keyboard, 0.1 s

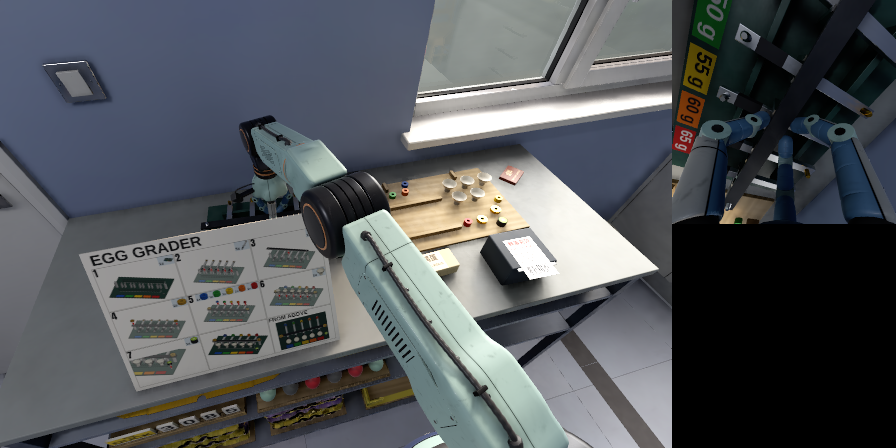R -171 641 617, -3 100 3, -17 -4 98, 23, tips 0 -27 147, 13 9 144, -13 10 144. Base. Head -15 48. Camera 704, 0 74 67, 100 0 0

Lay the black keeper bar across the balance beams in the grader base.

> d1 r10 z2 thumb 0 3 1 index -2 -1 0 middle 2 -1 0
